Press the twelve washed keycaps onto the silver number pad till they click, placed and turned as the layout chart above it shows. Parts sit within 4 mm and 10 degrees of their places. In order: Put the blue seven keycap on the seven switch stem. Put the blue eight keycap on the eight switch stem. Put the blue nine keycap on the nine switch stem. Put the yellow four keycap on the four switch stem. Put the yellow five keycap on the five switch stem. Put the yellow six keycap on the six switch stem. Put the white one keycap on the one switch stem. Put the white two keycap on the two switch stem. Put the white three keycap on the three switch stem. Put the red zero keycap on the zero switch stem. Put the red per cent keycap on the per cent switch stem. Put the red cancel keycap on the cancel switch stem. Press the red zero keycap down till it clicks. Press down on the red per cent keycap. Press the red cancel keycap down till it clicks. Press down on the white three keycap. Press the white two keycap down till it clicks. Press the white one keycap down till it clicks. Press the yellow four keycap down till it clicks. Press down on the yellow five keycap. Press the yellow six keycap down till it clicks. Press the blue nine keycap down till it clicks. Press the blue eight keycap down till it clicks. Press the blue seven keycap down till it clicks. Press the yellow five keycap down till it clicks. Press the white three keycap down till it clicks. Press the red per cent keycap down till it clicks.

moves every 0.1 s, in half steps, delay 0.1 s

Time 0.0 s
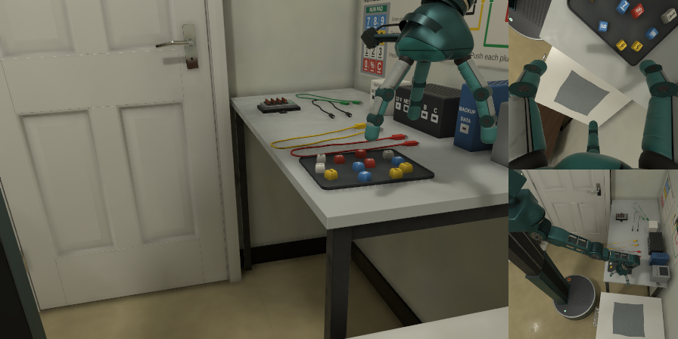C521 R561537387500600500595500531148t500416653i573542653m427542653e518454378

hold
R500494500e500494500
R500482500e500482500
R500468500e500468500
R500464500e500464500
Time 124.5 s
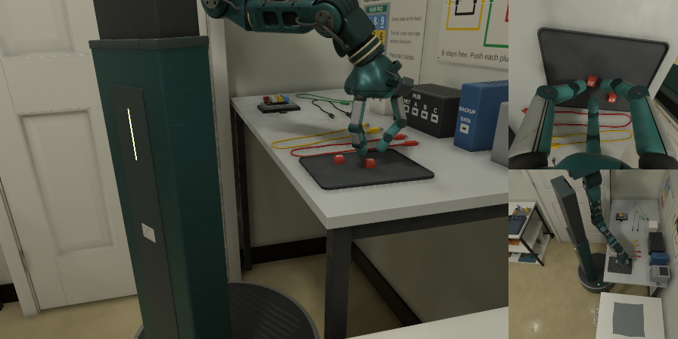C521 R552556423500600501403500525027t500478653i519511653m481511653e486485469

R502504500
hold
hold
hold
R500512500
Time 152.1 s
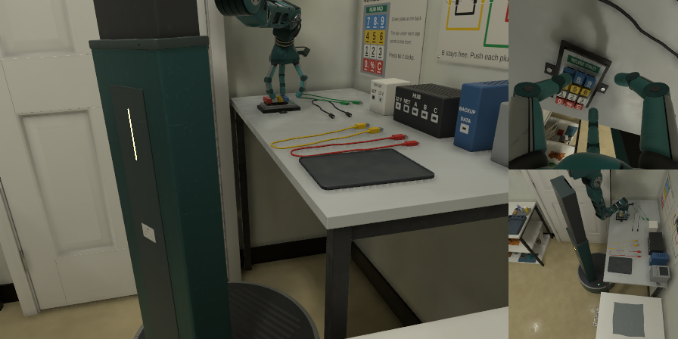C521 R520554561500600500509500400074t500455652i539523652m460523652e491484486

hold
R499504494
R500482498
R498478502
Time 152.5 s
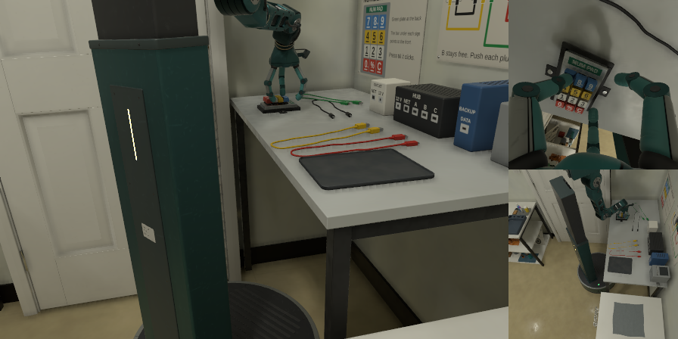C521 R520554560500600502509502400075t500453652i539523652m460523652e491484485

hold
hold
R500498498t500501500
R499500496
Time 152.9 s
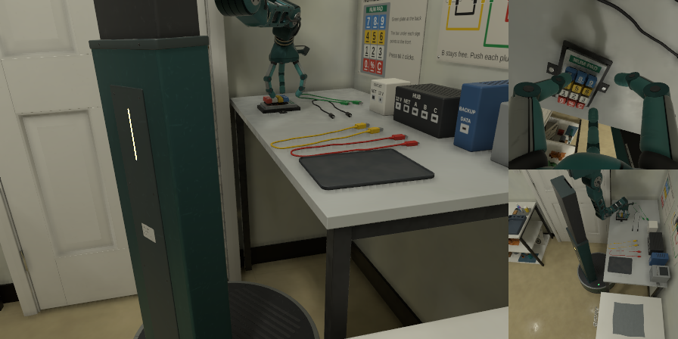C521 R520552560500600500509500400075t500454653i539523652m460523652e491484485

R488500480
R476504464
R478516465
R491530481
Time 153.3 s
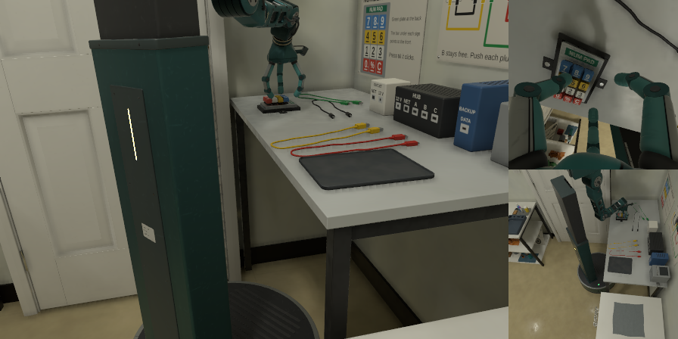C521 R517553556500600500509500400075t500454653i539523652m460523652e488485480

R501532494
R501530494
R501528492
Rt500499501
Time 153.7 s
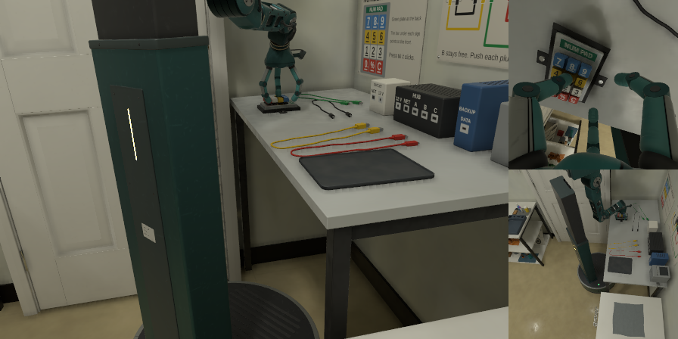C521 R516555555500600504509504401074t500455651i539523652m460523652e487485479

R501526492
Rt500498502
R501520492t500497502
R499500494
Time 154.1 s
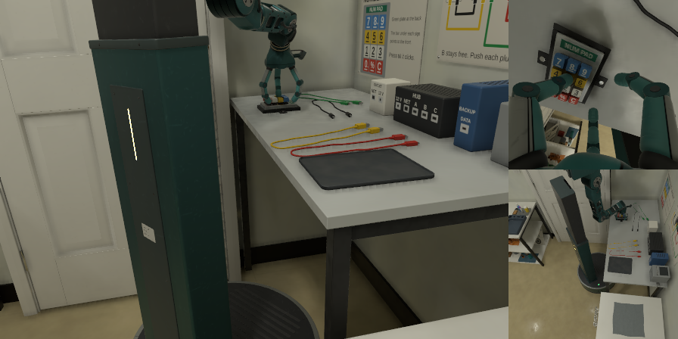C521 R516555555500600505509505401074t500456651i539523652m460523652e487485479

R497480496t500497502
R487478482
R476488464t500500501
R478514463t500501499
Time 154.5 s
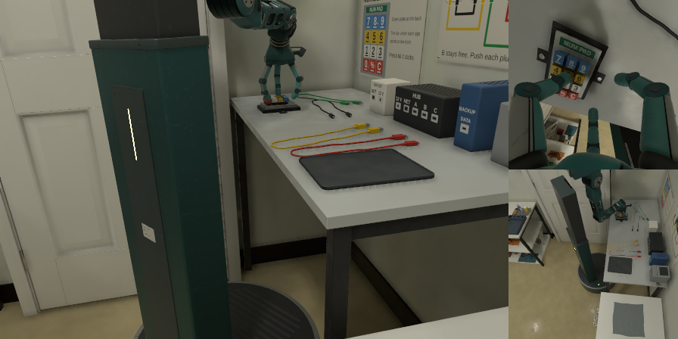C521 R515552552500600500509500400076t500452653i539523652m460523652e485485475

R491530481t500502499
R501532494
R501530494
R501528492t500502500
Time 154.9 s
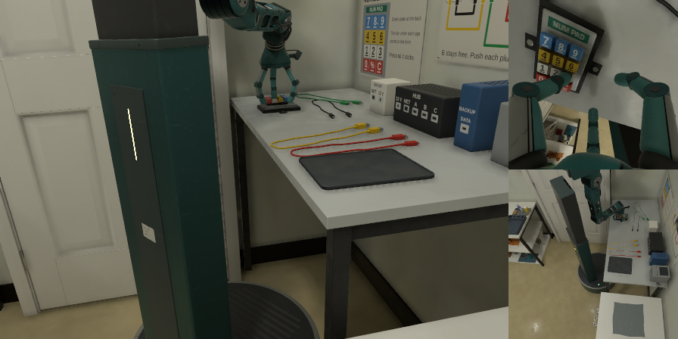C521 R513555549500600503509503400075t500453652i539523652m460523652e484485473

hold
Rt500502501
hold
Rt500502502
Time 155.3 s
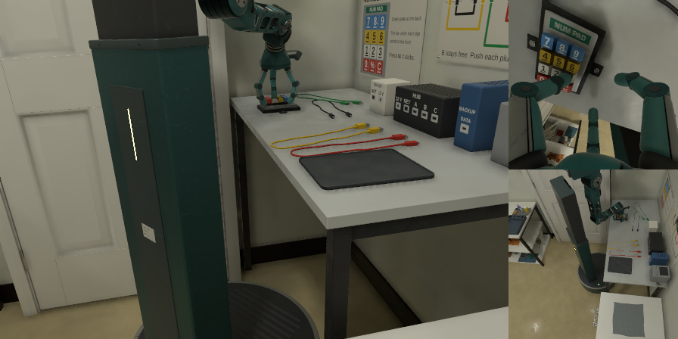C521 R513555550500600505509505401075t500454651i539523652m460523652e484485473

R502524489
R502524488
Rt500502502
Rt500503502
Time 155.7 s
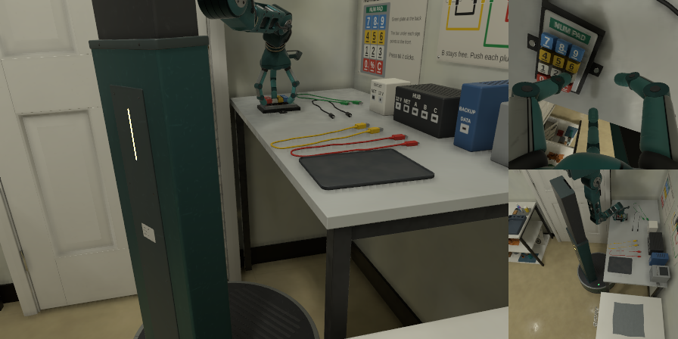C521 R513555549500600505510505401076t500453652i539523652m460523652e484485472

hold
hold
R501504494t500504501
R499484496
R500484498
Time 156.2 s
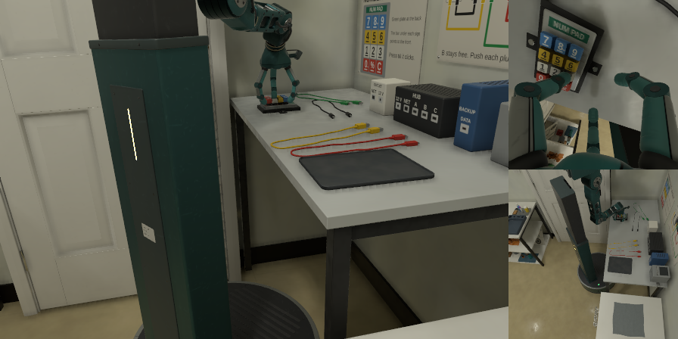C521 R512554548500600502509502400074t500455654i539523652m460523652e484486472

R502494500
R501514496t500500499
R501526494t500498498
R501526494
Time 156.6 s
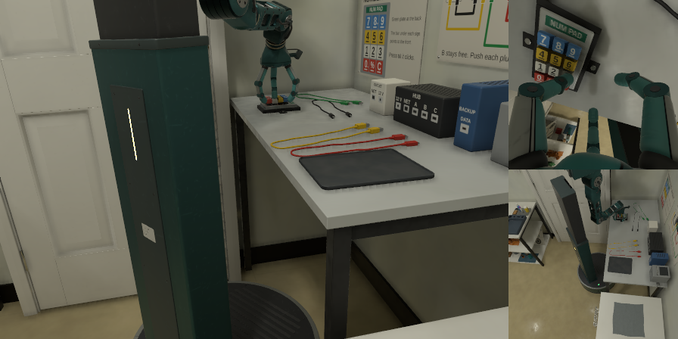C521 R513554548500600501509501400073t500457652i539523652m460523652e484485473

R501530492t500496500
hold
Rt500496502
hold
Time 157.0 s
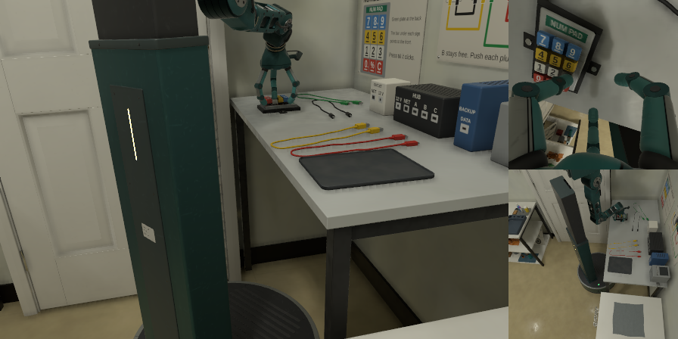C521 R513555548500600504509504401073t500457651i539523652m460523652e484485472

Rt500495502
R501520494t500495503
R500498498t500494503
R496480503t500494503
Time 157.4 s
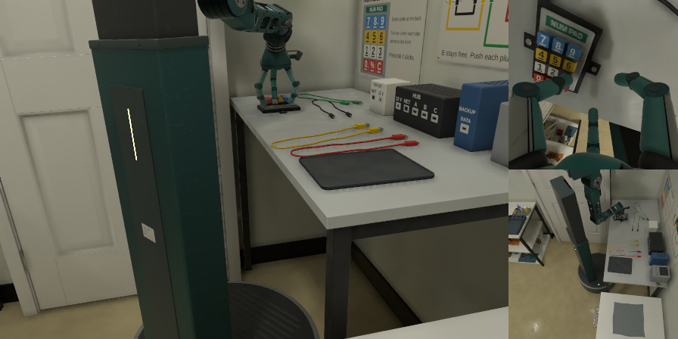C521 R513555548500600503509503400075t500454652i539523652m460523652e483485472

R477480518t500496502
R462490527
R468514517t500503499
R486528502
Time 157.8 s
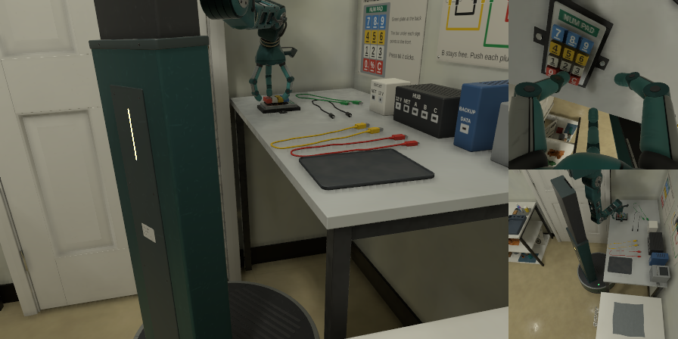C521 R507553552500600500509500400077t500451654i539523652m460523652e484485474

R497530496t500504498
R500530490
R500526490
hold
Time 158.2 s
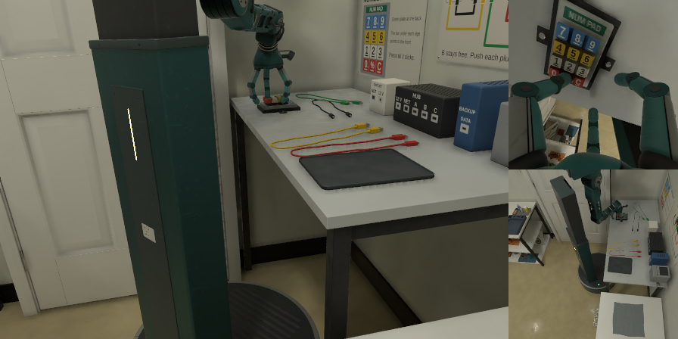C521 R507555552500600504509504400076t500453651i539523652m460523652e484485473

Rt500503501
hold
R500518490t500503502
R499496494t500503502
R500474498t500499502i503502500m497502500
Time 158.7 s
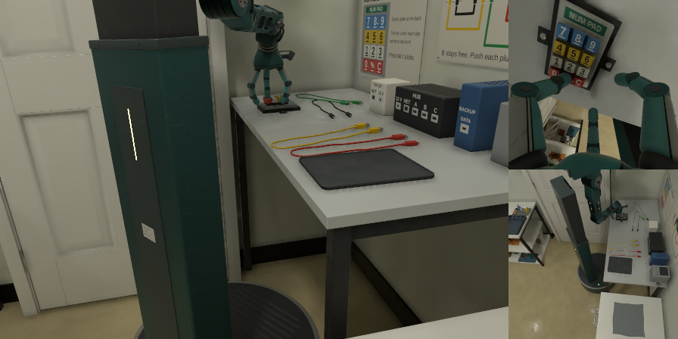C521 R507555552500600504509504400076t500453652i539523652m460523652e484485473

R498464502t500493501i508505500m492505500
R498462500t500484500i513507500m487507500
R485448494t500484499i513507500m487507500
R472428489t500490499
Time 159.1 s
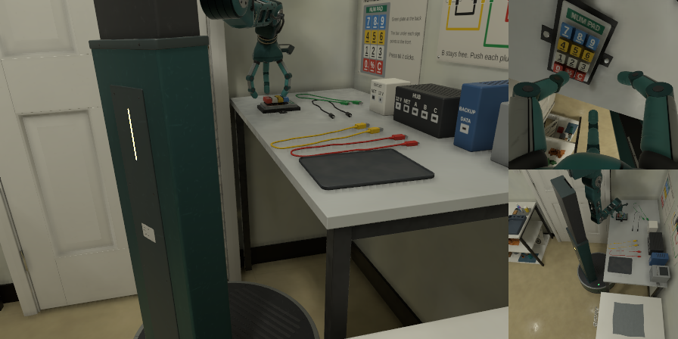C521 R507548552500600500509500400096t500443654i548528652m452528652e484485472

R451416484
R437420478
R444440481
R461464486
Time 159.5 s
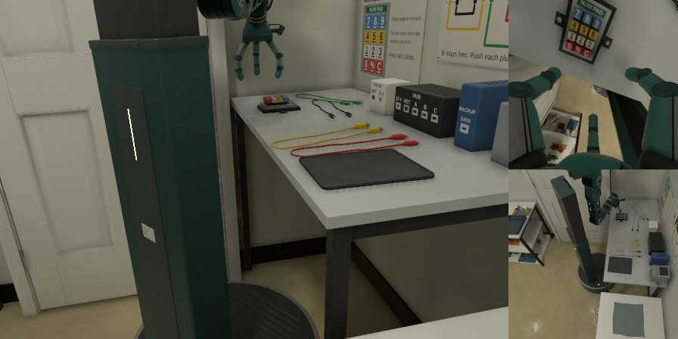C521 R496532548501600500509500400109t500437653i554531652m446531652e482485467

R481486493
hold
hold
hold
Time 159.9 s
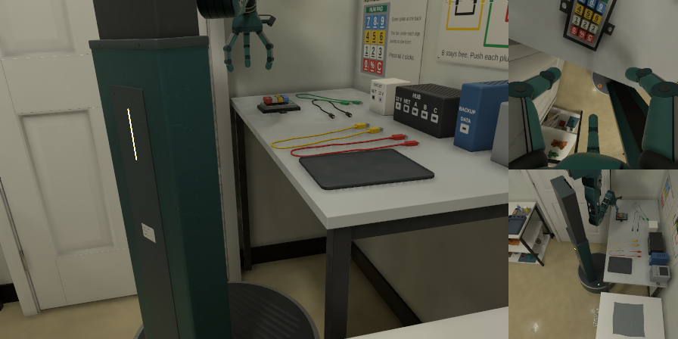C521 R493529547500600500509500400109t500437653i554531652m445531652e482485466

hold
hold
hold
hold
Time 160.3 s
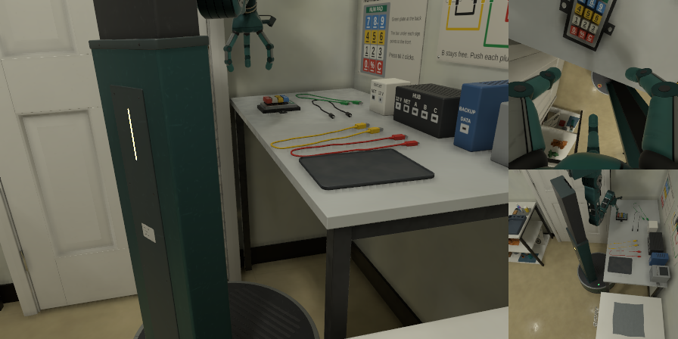C521 R493529547500600500509500400109t500437653i554531652m445531652e482485466

hold
hold
hold
hold
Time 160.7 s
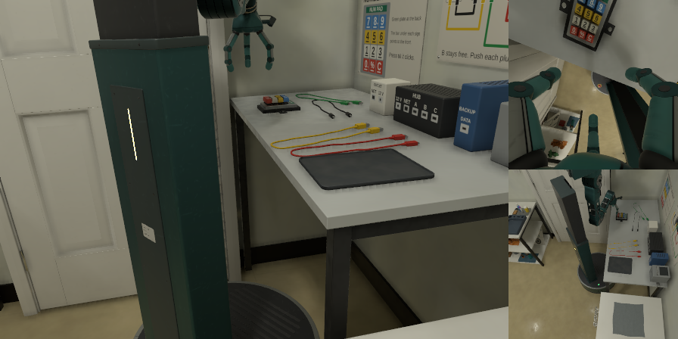C521 R493529547500600500509500400109t500437653i554531652m445531652e482485466

done
